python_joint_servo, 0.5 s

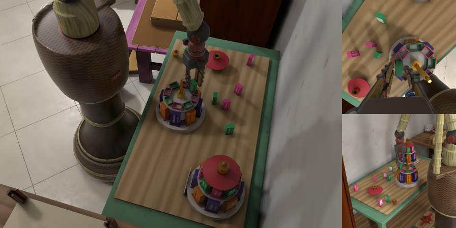R joints -21 20 40 97 -1 23 43, 494 182 959, 0 0 -100, -36 -93 0, 34. Torso joints 385. Base. Camera 956 -513 1986, -35 42 -84, 76 65 0
arm.servo_j([-0.374, 0.344, 0.705, 1.685, -0.009, 0.402, 0.756])
arm.gripper.move(0.034)
torso.move(0.385)
base.move(0.000, 0.000, 0.000)

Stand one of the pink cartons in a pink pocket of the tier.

arm.servo_j([-0.478, 0.349, 0.641, 1.626, 0.006, 0.521, 0.819])
